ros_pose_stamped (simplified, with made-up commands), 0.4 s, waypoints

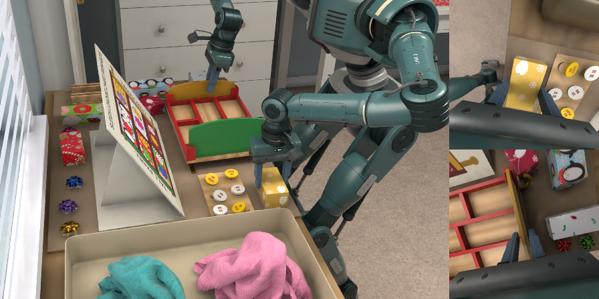R 389 -150 96, 24 -3 -97, -14 -99 0, 20. L 393 279 53, -1 1 -100, 98 -18 -1, 55. Base. Camera 898 1141 817, -33 -76 -56, -92 38 4
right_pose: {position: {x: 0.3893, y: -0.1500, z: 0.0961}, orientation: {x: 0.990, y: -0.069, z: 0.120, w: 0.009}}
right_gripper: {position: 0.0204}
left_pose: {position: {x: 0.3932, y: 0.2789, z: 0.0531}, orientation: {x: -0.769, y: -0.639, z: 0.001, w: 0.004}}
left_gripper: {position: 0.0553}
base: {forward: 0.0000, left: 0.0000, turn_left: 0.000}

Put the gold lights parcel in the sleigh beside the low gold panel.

right_pose: {position: {x: 0.3873, y: -0.1573, z: 0.1644}, orientation: {x: 0.963, y: -0.253, z: 0.085, w: 0.023}}
right_gripper: {position: 0.0654}
left_pose: {position: {x: 0.3946, y: 0.2783, z: 0.1449}, orientation: {x: -0.769, y: -0.639, z: 0.000, w: 0.004}}
left_gripper: {position: 0.0460}
base: {forward: -0.0001, left: 0.0002, turn_left: 0.000}
